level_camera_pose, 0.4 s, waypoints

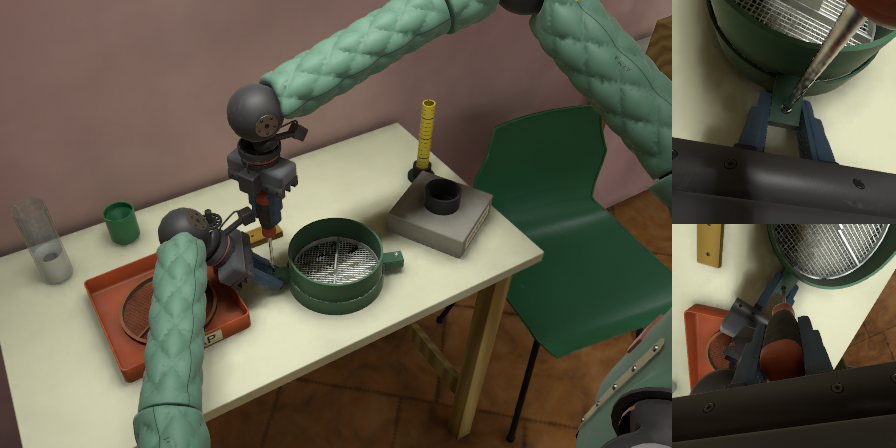R -127 746 824, 0 100 0, 85 0 -52, 28. L -127 913 825, 70 70 13, 18 0 -98, 26. Camera 940, 0 68 73, 100 1 0
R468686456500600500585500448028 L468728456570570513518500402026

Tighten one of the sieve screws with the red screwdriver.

R468685456500600500600500504000 L468728456570570513519500402000
